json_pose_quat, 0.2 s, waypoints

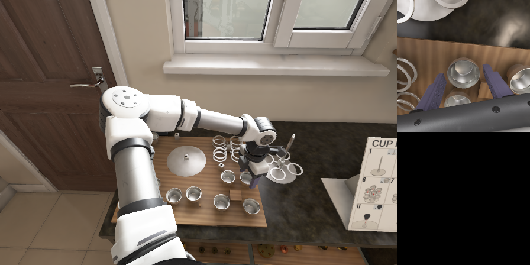R 583 -295 51, 0 0 -100, -100 -3 0, 64. Base. Head -15 43. Camera 250 -22 635, 71 -19 -68, -26 -97 0
{"arm": {"position": [0.583, -0.295, 0.051], "rotation": [0.002, -0.718, 0.696, 0.001], "gripper": 0.064}, "base": [0.000, 0.000, 0.000], "head": [-0.263, 0.749]}

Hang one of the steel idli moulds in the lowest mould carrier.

{"arm": {"position": [0.583, -0.295, 0.047], "rotation": [0.004, -0.718, 0.696, -0.003], "gripper": 0.044}}
